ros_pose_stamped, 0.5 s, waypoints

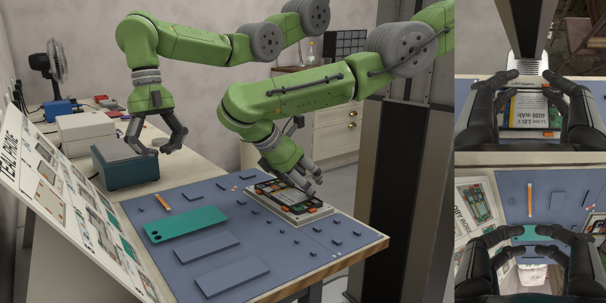R 595 -105 125, 0 20 -98, -100 -2 0, 14, tips 18 -15 130, 18 15 130, -18 14 131, -18 -15 131. L 307 26 42, -64 -1 -76, -1 100 0, 37, tips 19 27 146, 18 -27 147, -18 -31 147, -18 31 147. Base. Camera 788 562 359, -45 -84 -32, -88 48 -4
right_pose: {position: {x: 0.5948, y: -0.1053, z: 0.1248}, orientation: {x: -0.712, y: 0.695, z: 0.072, w: 0.071}}
right_gripper: {position: 0.0140}
right_thumb: {thumb_x: 0.0184, thumb_y: -0.0153, thumb_z: 0.1303}
right_index: {index_x: 0.0184, index_y: 0.0147, index_z: 0.1303}
right_middle: {middle_x: -0.0184, middle_y: 0.0145, middle_z: 0.1305}
right_ring: {ring_x: -0.0184, ring_y: -0.0150, ring_z: 0.1305}
left_pose: {position: {x: 0.3073, y: 0.0256, z: 0.0417}, orientation: {x: 0.003, y: -0.939, z: 0.003, w: 0.343}}
left_gripper: {position: 0.0374}
left_thumb: {thumb_x: 0.0185, thumb_y: 0.0268, thumb_z: 0.1464}
left_index: {index_x: 0.0184, index_y: -0.0266, index_z: 0.1466}
left_middle: {middle_x: -0.0184, middle_y: -0.0313, middle_z: 0.1474}
left_ring: {ring_x: -0.0184, ring_y: 0.0307, ring_z: 0.1472}
base: {forward: 0.0000, left: 0.0000, turn_left: 0.000}

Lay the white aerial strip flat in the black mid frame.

right_pose: {position: {x: 0.5951, y: -0.1053, z: 0.1247}, orientation: {x: -0.712, y: 0.695, z: 0.073, w: 0.071}}
right_thumb: {thumb_x: 0.0184, thumb_y: -0.0146, thumb_z: 0.1308}
right_index: {index_x: 0.0184, index_y: 0.0150, index_z: 0.1304}
right_middle: {middle_x: -0.0184, middle_y: 0.0147, middle_z: 0.1306}
right_ring: {ring_x: -0.0184, ring_y: -0.0147, ring_z: 0.1307}
left_pose: {position: {x: 0.3062, y: 0.0260, z: 0.0470}, orientation: {x: 0.003, y: -0.939, z: 0.003, w: 0.344}}
left_gripper: {position: 0.0380}
left_thumb: {thumb_x: 0.0185, thumb_y: 0.0271, thumb_z: 0.1464}
left_index: {index_x: 0.0184, index_y: -0.0268, index_z: 0.1469}
left_middle: {middle_x: -0.0184, middle_y: -0.0172, middle_z: 0.1445}
left_ring: {ring_x: -0.0184, ring_y: 0.0186, ring_z: 0.1454}
base: {forward: -0.0001, left: -0.0001, turn_left: 0.000}
